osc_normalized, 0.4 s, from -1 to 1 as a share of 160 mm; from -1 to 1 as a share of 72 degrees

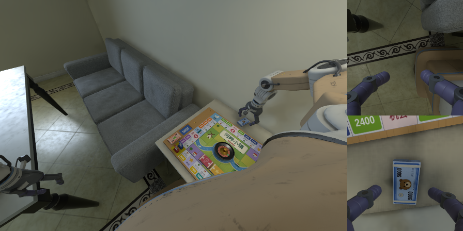R 251 -674 36, 0 -9 -100, 100 -2 0, 66, tips 0 -42 146, 0 41 146. L 383 348 107, 0 0 -100, 1 -100 0, 43, tips 0 30 146, 0 -30 147. Base. Camera 85 -39 639, 55 -31 -78, -49 -87 0

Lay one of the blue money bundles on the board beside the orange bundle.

[0.001, 0.000, -0.086, 0.000, 0.000, 0.000, 0.18, 0.000, 0.037, 0.000, 0.000, -0.020, -0.002, 0.000, 0.000, 0.000, 0.000, 0.000, 0.000, 0.31, 0.000, 0.000, 0.000, 0.000, 0.000, 0.000, 0.000, 0.000, 0.000]
